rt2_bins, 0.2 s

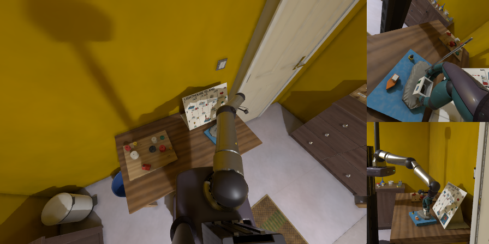R 571 -203 893, 0 0 -100, -56 83 0, 45, tips 14 16 124, 24 76 125, 6 76 125, -10 43 56, -22 42 51. Base. Camera 15 149 1752, 56 -3 -83, -5 -100 0

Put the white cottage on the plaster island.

0 127 128 126 129 127 127 173 128 128 128 128 128 128 128 128 128 128 128 128 128 128 128 128 128 128
